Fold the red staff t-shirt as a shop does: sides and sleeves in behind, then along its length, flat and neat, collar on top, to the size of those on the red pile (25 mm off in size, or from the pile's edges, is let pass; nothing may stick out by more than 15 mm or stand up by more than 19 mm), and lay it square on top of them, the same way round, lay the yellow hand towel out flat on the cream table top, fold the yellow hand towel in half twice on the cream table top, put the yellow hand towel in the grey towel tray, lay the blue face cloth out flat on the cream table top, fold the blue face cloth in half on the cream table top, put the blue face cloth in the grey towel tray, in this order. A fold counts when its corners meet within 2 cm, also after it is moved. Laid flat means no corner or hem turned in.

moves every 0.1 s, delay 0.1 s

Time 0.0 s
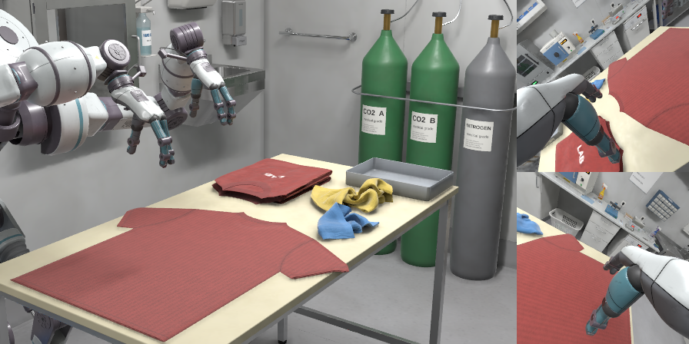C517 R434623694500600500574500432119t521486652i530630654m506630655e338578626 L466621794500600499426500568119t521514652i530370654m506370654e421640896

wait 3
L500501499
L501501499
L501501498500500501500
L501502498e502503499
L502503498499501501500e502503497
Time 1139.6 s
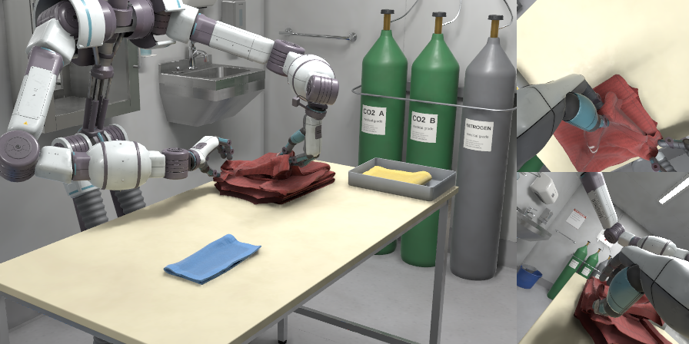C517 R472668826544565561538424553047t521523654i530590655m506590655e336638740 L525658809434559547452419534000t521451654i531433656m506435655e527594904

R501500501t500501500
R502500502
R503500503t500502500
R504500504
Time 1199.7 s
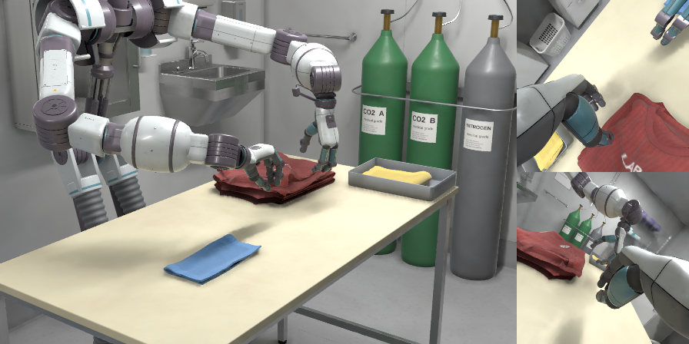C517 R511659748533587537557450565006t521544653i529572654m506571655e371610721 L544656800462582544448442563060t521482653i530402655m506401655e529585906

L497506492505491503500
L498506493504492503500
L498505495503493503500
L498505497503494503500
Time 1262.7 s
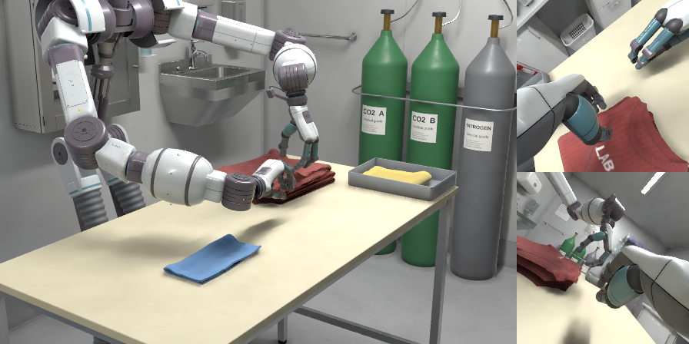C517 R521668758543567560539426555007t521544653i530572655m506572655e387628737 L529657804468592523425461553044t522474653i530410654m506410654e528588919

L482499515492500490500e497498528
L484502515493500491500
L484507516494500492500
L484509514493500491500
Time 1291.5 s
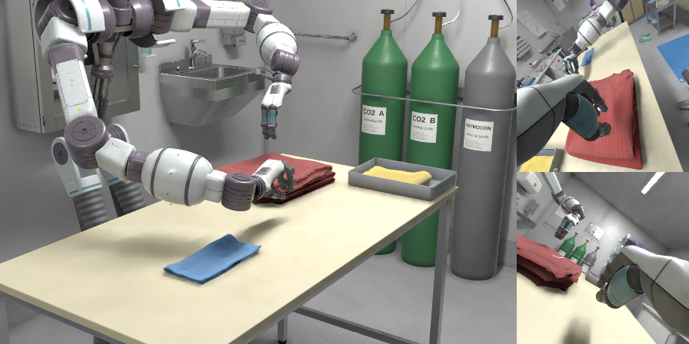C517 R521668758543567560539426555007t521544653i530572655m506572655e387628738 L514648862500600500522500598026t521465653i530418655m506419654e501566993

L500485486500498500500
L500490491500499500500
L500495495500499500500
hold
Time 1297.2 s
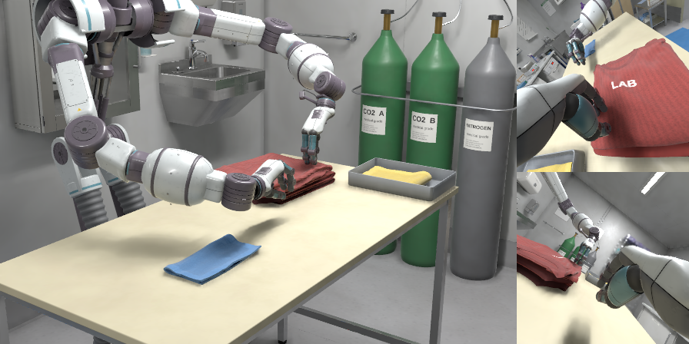C517 R521668758543567560539426555007t521544653i530572655m506572655e387628738 L548668844500600500535500594026t521465653i530418655m506419654e518581965

L500505500
L500505500
L500506500
L500506500
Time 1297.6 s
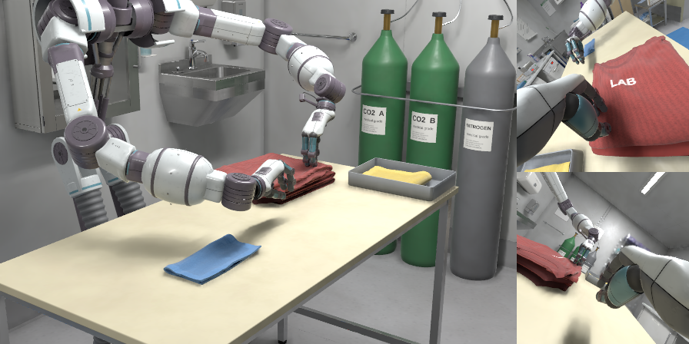C517 R521668758543567560539426555007t521544653i530572655m506572655e387628738 L549670844500600500535500594026t521465653i530418655m506419654e518582964

L500506500
L500506500
L500505500
L500504500
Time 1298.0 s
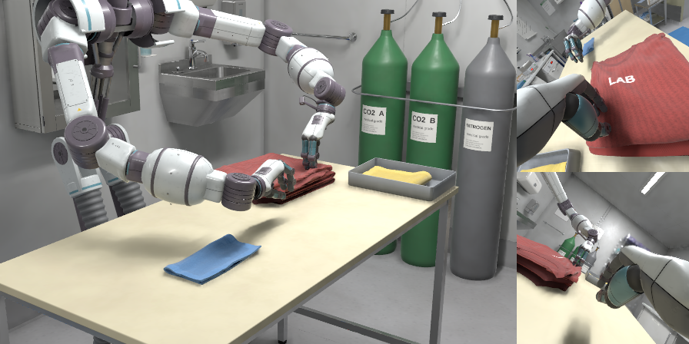C517 R521668758543567560539426555007t521544653i530572655m506572655e387628738 L548673844500600500535500594026t521465653i530418655m506419654e518583964

L500504500m500499500
hold
L500499500t501500500
hold
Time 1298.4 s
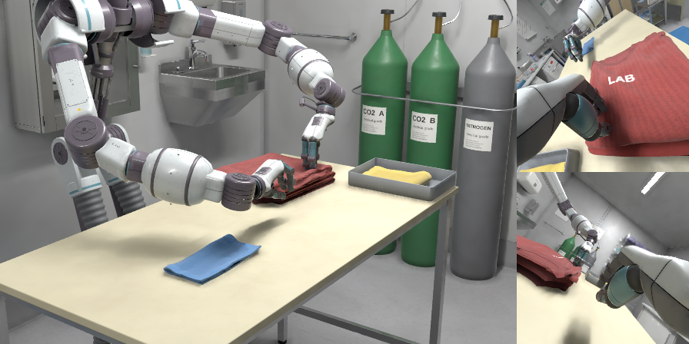C517 R521668758543567560539426555007t521544653i530572655m506572655e387628738 L548673844500600500535500594026t521465653i530419655m506419654e518584964

hold
Li500501500
Lt500501500m500499501
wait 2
L501501501
L503501502501501500500
L504500502i499500500
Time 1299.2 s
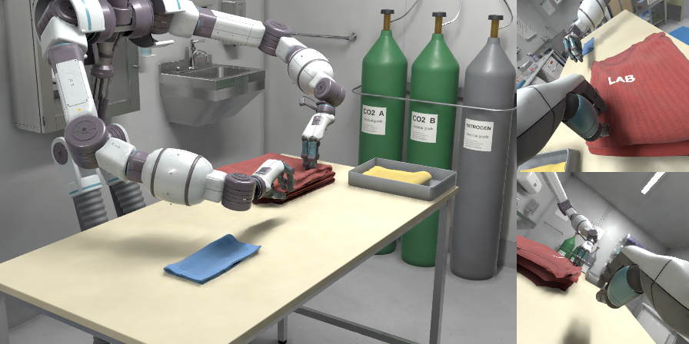C517 R521668758543567560539426555007t521544653i530572655m506572655e387628738 L549673844500600500535500594026t521465653i530419655m506418655e518583963

L504500502
L504501503
L504501503m500501500
L504500502i501500500
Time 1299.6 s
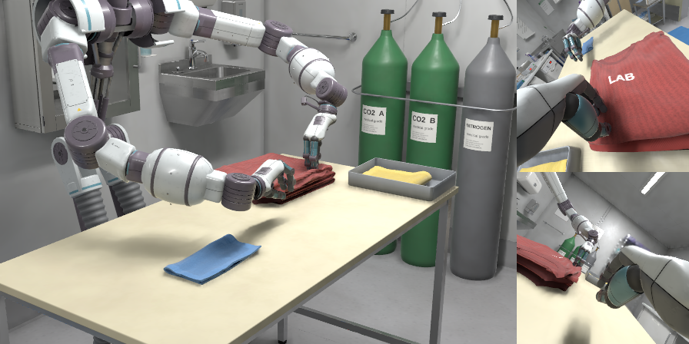C517 R521668758543567560539426555007t521544653i530572655m506572655e387628738 L550673845500600501536500593026t522465653i529419655m506418655e518583963

L504500502m500501499
L504501502
hold
hold
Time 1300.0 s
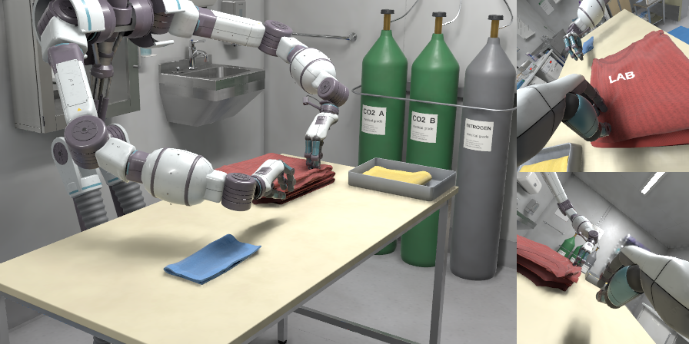C517 R521668758543567560539426555007t521544653i530572655m506572655e387628738 L552673846500600501536499593026t522465653i530419655m506419654e518584963

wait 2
L500497500500499500500
L501494500
L501493501
L500492500
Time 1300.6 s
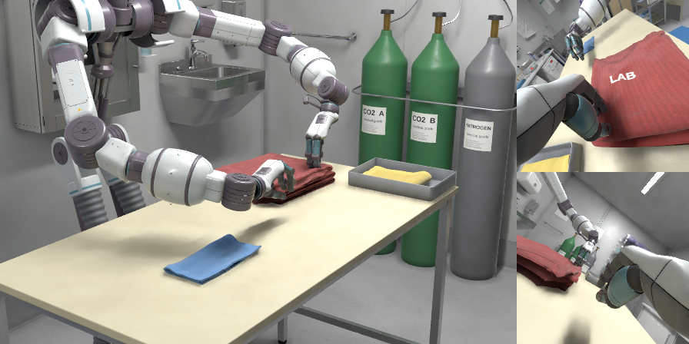C517 R521668758543567560539426555007t521544653i530572655m506572655e387628738 L552672846500600501535500594026t522466653i530419655m506419654e518583964

L498484497
L496476493
L493479489
L491486487500500500500
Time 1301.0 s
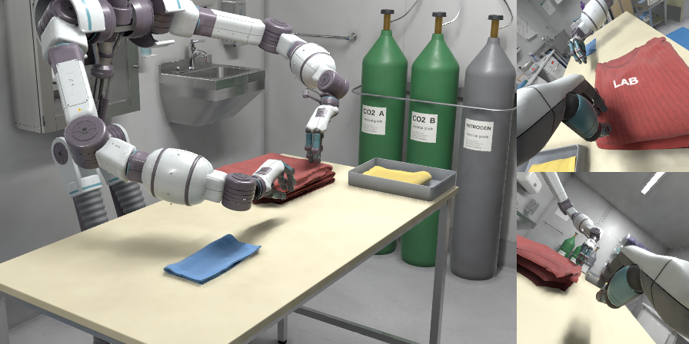C517 R521668758543567560539426555007t521544653i530572655m506572655e387628738 L551665844500600500535500594026t521466653i530419655m506419654e518581965

L488490481e505496492
L485490476e506496488
L481492472e507500485
L480493470e507501483
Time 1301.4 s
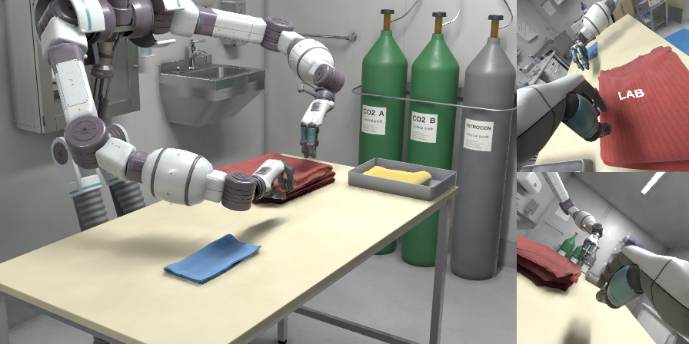C517 R521668758543567560539426555007t521544653i530572655m506572655e387628738 L546660837500600500535500594026t521466653i530419655m506419654e520579961

L478497470e507503481
L480496470e507502481
L479501470e507504479
L477504469e506506477
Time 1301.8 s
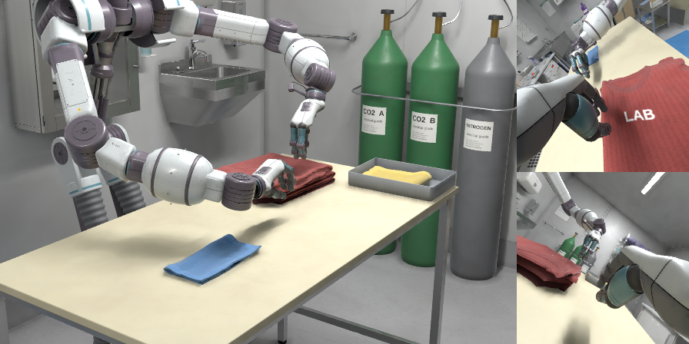C517 R521668758543567560539426555007t521544653i530572655m506572655e387627738 L537657823500600500535499594026t521466653i530419655m506419654e523580953

L475504465e506506474
L474506464e506507471
L475508467e505508472
L479506470e504507475
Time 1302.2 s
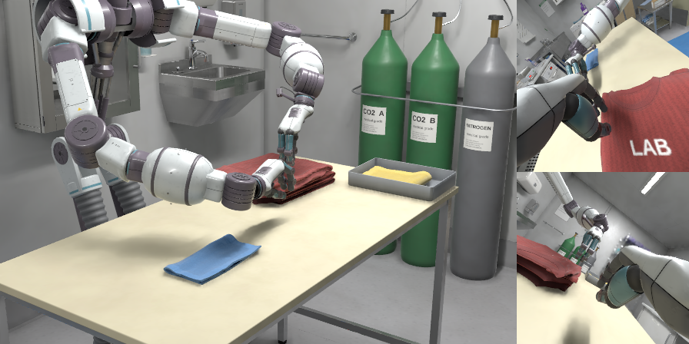C517 R521668758543567560539426555007t521544653i530572655m506572655e387627738 L527660809500600501535499594026t521466653i530419655m506419654e526583941

L484504477e503505480
L489504485
L495502493
hold
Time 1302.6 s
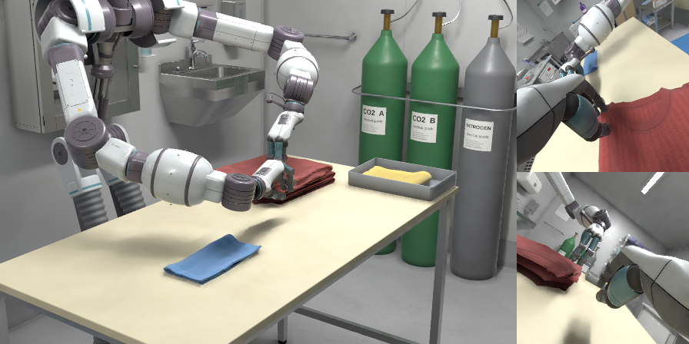C517 R521668758543567560539426555007t521544653i530572655m506572655e387628738 L519662798500600501535499594026t521466653i530419655m506419654e527585932

hold
hold
hold
L499502500
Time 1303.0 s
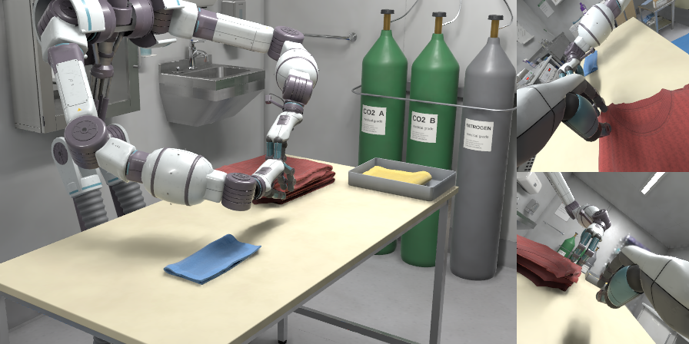C517 R521668758543567560539426555007t521544653i530572655m506572655e387628738 L519662798500600500535500594026t521466653i530419655m506419654e527586931

L498504500
L497505500499500500500
L497505500
L498506500
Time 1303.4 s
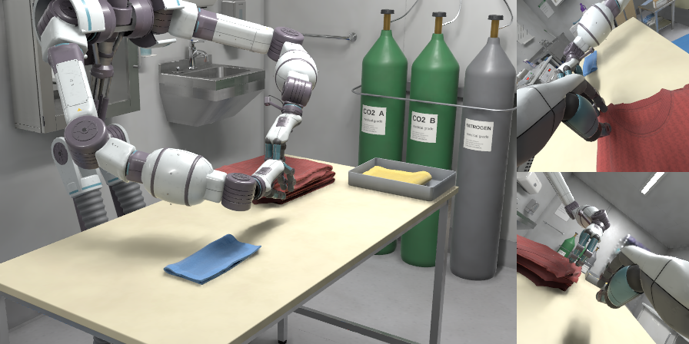C517 R521668758543567560539426555007t521544653i530572655m506572655e387628738 L518664798500600500535500594026t521466653i530419655m506419654e527586932

L499506499
L499506499
L499505499
L500505499
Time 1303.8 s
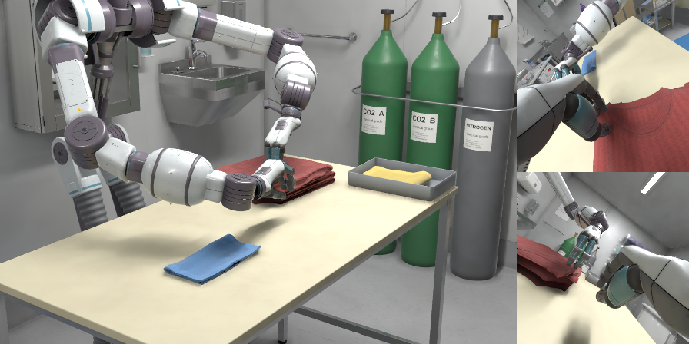C517 R521668758543567560539426555007t521544653i530572655m506572655e387628738 L517666798500600499535500594026t521466653i530419655m506419654e527588931

L500505499
L500506499
L500506498
L501506498
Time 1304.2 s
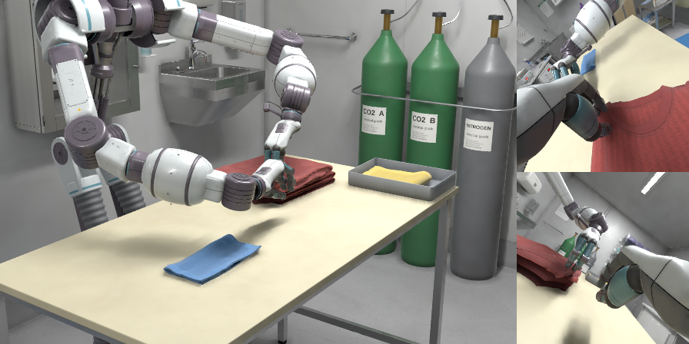C517 R521668758543567560539426555007t521544653i530572655m506572655e387628738 L518669797500600499535500594026t521466653i530419655m506419654e527589931

L501506499
L501505499
L501505499
L501505498
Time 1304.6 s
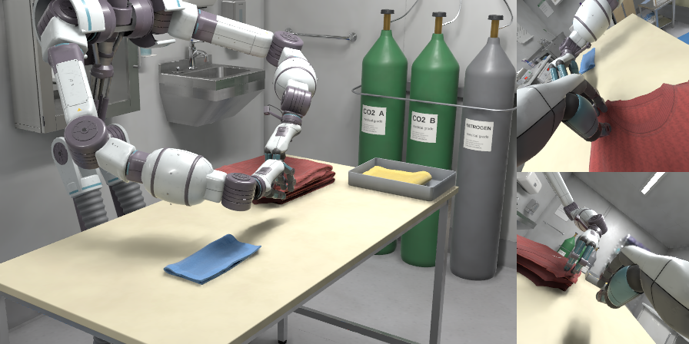C517 R521668758543567560539426555007t521544653i530572655m506572655e387628738 L518671796500600499535500594026t521466653i530419655m506419654e526590930

L501506498
L501505498m500500501
L501505498t500499500
L500505498m500499501
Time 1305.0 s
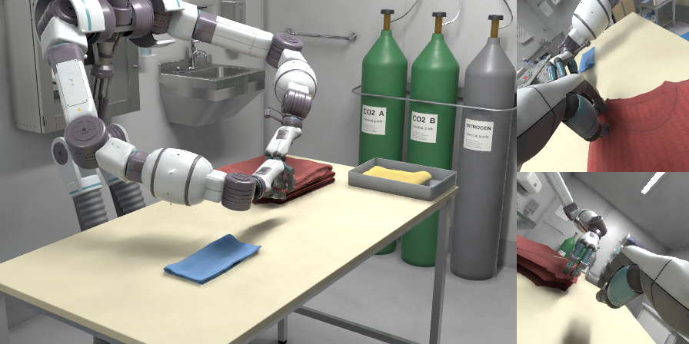C517 R521668758543567560539426555007t521544653i530572655m506572655e387628738 L518673796500600499535500594026t521466653i530419655m506420654e526592928

L500499500
hold
hold
hold
